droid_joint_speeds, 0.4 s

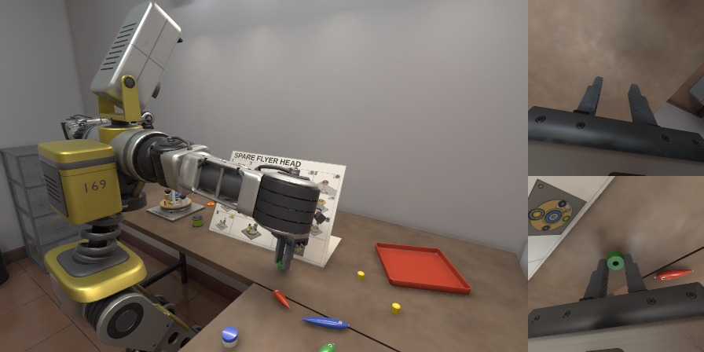R joints 99 96 -116 127 -93 83 52, 250 -375 30, -17 7 -98, -36 -93 0, 24. L joints 107 85 -101 90 -89 96 -157, 380 514 147, 0 0 -100, -32 95 0, 40. Torso joints 361. Base. Camera -273 -723 453, 75 60 -28, 63 -78 1

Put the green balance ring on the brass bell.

[0.02, -0.33, 0.19, 0.45, 0.15, 0.08, 0.69, 1.00, 0.00, 0.00, 0.00, 0.00, 0.00, 0.00, 0.00, 0.64, 0.000, 0.000, 0.000, 0.000]
